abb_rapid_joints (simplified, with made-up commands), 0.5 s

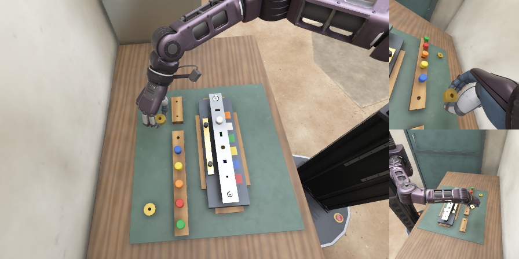R joints 89 77 -100 72 114 -48 -37, 507 -468 116, 0 -1 -100, 93 37 0, 24, tips 13 20 105, 21 57 105, 5 56 105, -8 34 48, -18 34 43. Torso joints 696. Base. Camera 574 -166 599, -24 -40 -89, -82 56 -3
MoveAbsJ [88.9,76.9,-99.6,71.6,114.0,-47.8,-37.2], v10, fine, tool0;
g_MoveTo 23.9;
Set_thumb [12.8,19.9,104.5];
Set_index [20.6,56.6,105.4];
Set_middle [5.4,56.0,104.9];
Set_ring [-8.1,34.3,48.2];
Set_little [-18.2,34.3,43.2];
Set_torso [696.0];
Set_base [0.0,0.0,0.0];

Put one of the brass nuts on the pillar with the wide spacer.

MoveAbsJ [86.8,92.3,-94.9,84.6,122.9,-61.0,-61.6], v300, fine, tool0;
g_MoveTo 8.9;
Set_thumb [13.6,32.2,101.9];
Set_index [19.3,49.0,103.4];
Set_middle [5.3,50.6,103.0];
Set_ring [-8.2,34.8,47.6];
Set_little [-18.0,34.9,42.6];
Set_base [0.1,0.0,0.0];
